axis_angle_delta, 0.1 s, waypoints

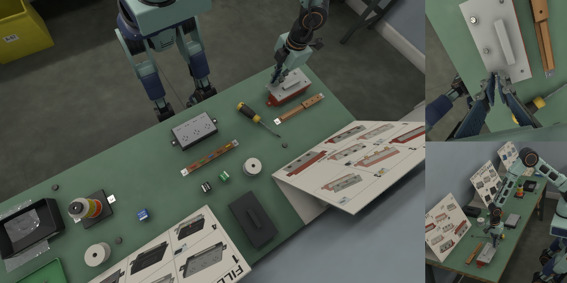R 419 262 68, 0 1 -100, 100 -10 0, 8. Base. Camera 681 -218 701, -26 21 -94, 52 85 5

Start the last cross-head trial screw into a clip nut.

position: 0.0 0.0 -0.2; rotation: -0.01 0.01 -1.00 15.4; gripper: 0.0
base: 0.0 0.0 0.0
